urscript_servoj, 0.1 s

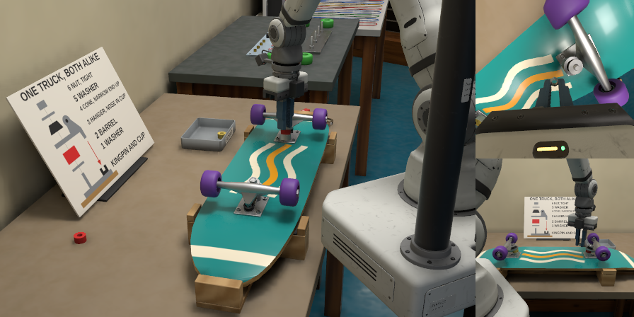R joints -9 29 116 3 37 -14, 519 83 955, -2 3 -100, 35 -94 -4, 13. Torso joints 553. Base. Camera -651 718 1489, 83 -36 -43, -41 -91 -3
servoj([-0.1629, 0.4981, 2.0228, 0.0582, 0.6384, -0.2435])
rq_move(225)
set_torso([0.553])
set_base([0.000, 0.000, 0.0000])

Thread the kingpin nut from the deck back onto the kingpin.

servoj([-0.0843, 0.5013, 1.8855, 0.1451, 0.8578, -0.3752])
rq_move(237)
